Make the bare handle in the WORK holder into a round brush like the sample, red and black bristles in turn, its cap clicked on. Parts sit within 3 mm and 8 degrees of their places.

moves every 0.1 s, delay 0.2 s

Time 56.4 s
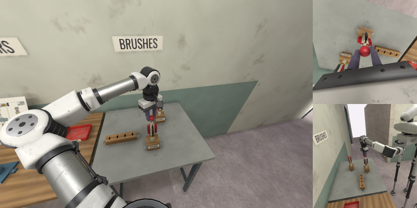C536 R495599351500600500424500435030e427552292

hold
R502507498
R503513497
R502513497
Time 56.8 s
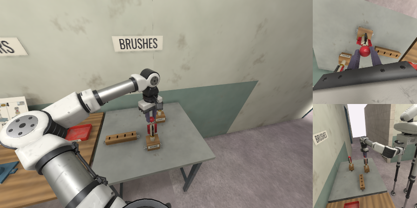C536 R496601350500600500424500435030e427553293

R501508499
R500507500
R500508500
R500508500
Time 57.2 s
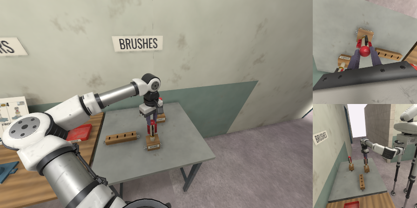C536 R496605350500600500424500435030e426555293

R500509500
R500509500500500500500
hold
hold
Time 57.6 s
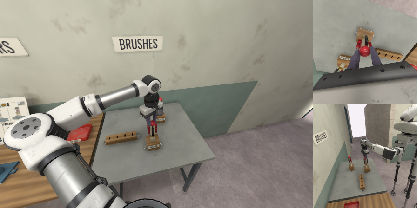C536 R496606350500600500424500435030e426555293

R500505500
R500501500
R500497500
R500493500
R500493500
